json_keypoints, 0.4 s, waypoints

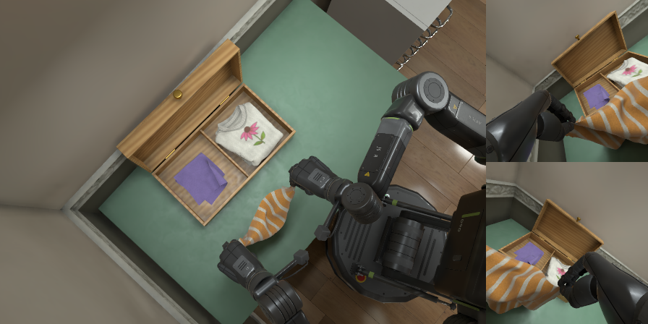R 551 15 1058, 15 1 -99, 93 -35 14, 0, tips 15 39 123, 24 46 124, 6 45 124, -10 43 56, -22 42 51. L 630 228 1058, 13 -5 -99, -93 34 -14, 0, tips 15 -42 124, 24 -48 125, 6 -46 123, -10 -43 56, -22 -42 51. Base. Camera 639 171 2115, 5 -14 -99, -93 -36 0
{"right": {"points": [532.6, 13.0, 1176.7, 541.8, 18.0, 1056.7, 560.4, 11.0, 1059.5], "thumb": [15.0, 38.5, 122.9], "index": [24.2, 46.0, 124.3], "middle": [5.9, 44.7, 124.3], "ring": [-10.0, 42.9, 56.0], "little": [-21.8, 41.6, 50.8]}, "left": {"points": [613.8, 233.3, 1176.8, 620.3, 231.1, 1056.6, 638.9, 224.3, 1059.4], "thumb": [14.9, -41.5, 124.1], "index": [23.7, -48.4, 125.1], "middle": [5.6, -46.4, 123.3], "ring": [-10.1, -42.6, 56.0], "little": [-21.9, -41.8, 51.0]}, "base": [0.0, 0.0, 0.000]}

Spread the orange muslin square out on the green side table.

{"right": {"points": [532.3, 13.0, 1176.6, 541.6, 18.0, 1056.6, 560.1, 11.0, 1059.4], "thumb": [19.1, 70.3, 106.4], "index": [17.1, 30.5, 116.0], "middle": [3.7, 29.8, 114.5], "ring": [-10.1, 43.1, 55.9], "little": [-21.3, 41.4, 51.1]}, "left": {"points": [612.5, 232.4, 1176.2, 619.1, 230.3, 1056.0, 637.7, 223.5, 1058.8], "thumb": [20.2, -76.5, 104.3], "index": [17.9, -30.7, 115.9], "middle": [3.8, -32.6, 114.2], "ring": [-10.5, -42.2, 56.2], "little": [-21.5, -41.7, 51.2]}, "base": [-0.1, 0.0, 0.000]}
